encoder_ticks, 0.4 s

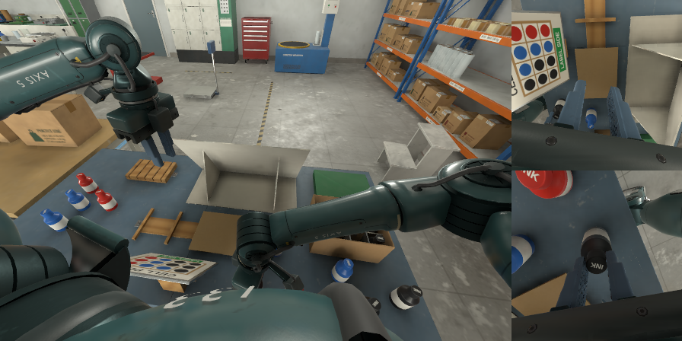R joints 86 -7 -112 106 -100 70 26, 247 95 89, -1 1 -100, -100 1 1, 23. L joints 116 82 -96 124 -76 104 -46, 330 348 324, 1 0 -100, 100 0 1, 27. Torso joints 453. Base. Head 23 43. Camera 106 32 586, 67 28 -68, 39 -92 0
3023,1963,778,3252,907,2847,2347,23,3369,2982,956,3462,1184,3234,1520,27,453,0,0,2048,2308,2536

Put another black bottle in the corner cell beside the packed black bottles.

3048,1975,807,3271,934,2866,2342,17,3369,2982,956,3463,1184,3234,1521,27,453,0,0,2048,2307,2536
